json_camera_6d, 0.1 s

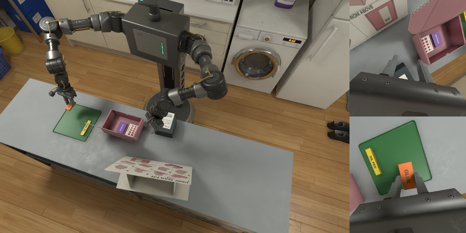R -684 -83 1366, -11 70 70, -91 -36 22, 34. L -145 66 1213, -37 51 78, -55 -79 27, 50. Base. Camera 1261, -2 -47 -88
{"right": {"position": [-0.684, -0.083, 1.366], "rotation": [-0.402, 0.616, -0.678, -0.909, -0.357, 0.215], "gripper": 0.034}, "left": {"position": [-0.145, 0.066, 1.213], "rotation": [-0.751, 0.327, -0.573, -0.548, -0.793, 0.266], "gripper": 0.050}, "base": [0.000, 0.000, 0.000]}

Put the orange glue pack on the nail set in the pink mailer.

{"right": {"position": [-0.626, -0.070, 1.343], "rotation": [-0.390, 0.627, -0.674, -0.915, -0.344, 0.210], "gripper": 0.028}, "left": {"position": [-0.145, 0.067, 1.213], "rotation": [-0.751, 0.328, -0.573, -0.548, -0.793, 0.265], "gripper": 0.050}, "base": [0.000, 0.000, 0.000]}
